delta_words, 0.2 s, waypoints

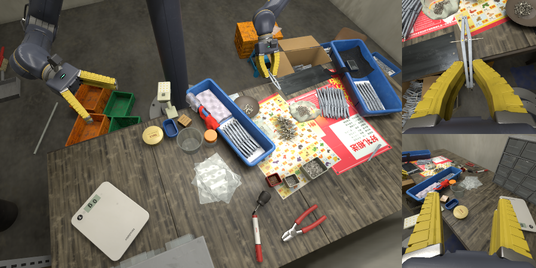R -307 524 375, 86 33 -40, -43 5 -90, 108. L 309 747 677, 19 69 -70, -97 4 -23, 13. Camera 1481, -1 89 45, 100 1 0

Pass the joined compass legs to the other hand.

R right 37 up 3 away 6 tipnear 4 ccw 7 tipleft 3 close 37 L left 13 up 35 near 13 tipnear 1 cw 8 tipright 4 close 13
